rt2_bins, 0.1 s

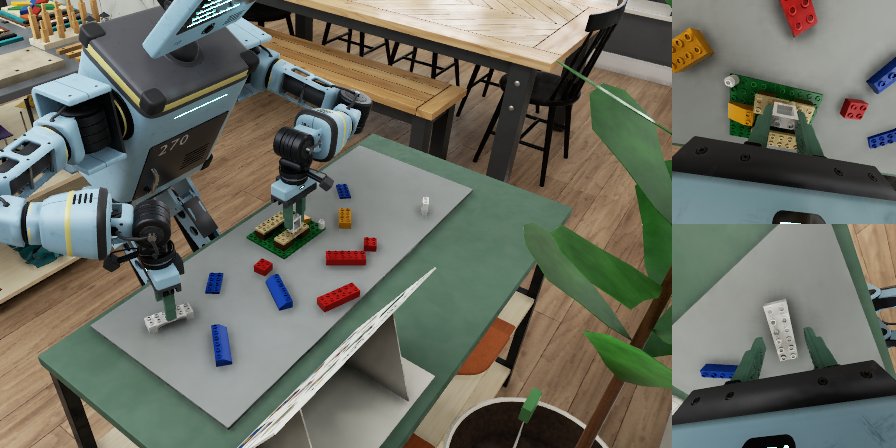R 401 -355 57, -1 -1 -100, -93 37 0, 55. L 442 17 80, 0 0 -100, -4 -100 0, 31. Base. Camera 1175 -880 938, -45 66 -60, 81 59 4

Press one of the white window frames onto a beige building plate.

0 128 128 128 128 128 128 128 128 128 127 128 128 128 253 128 128 128
